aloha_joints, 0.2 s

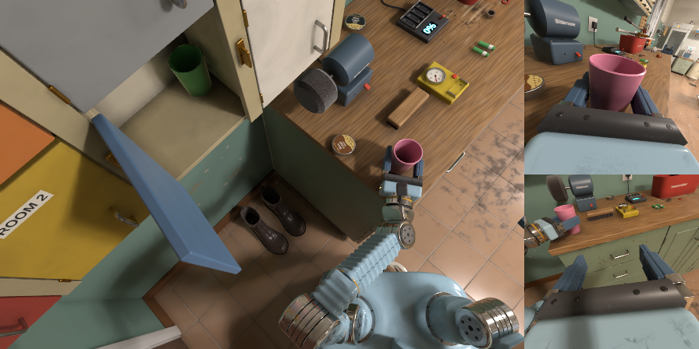R joints -14 -50 -11 128 17 39 128, 321 -260 946, 85 46 -26, 50 -86 9, 94. L joints -11 -1 30 132 44 -45 129, 495 25 913, 98 -22 0, -22 -98 0, 68. Torso joints 254. Camera 146 315 1781, 33 10 -94, 0 -99 -11
[-0.200, -0.023, 0.527, 2.309, 0.771, -0.788, 2.255, 0.72, -0.251, -0.873, -0.198, 2.231, 0.290, 0.679, 2.234, 1.00, 0.254]

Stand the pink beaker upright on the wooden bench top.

[-0.201, -0.022, 0.529, 2.306, 0.778, -0.787, 2.251, 0.67, -0.250, -0.872, -0.197, 2.230, 0.290, 0.680, 2.235, 1.00, 0.254]
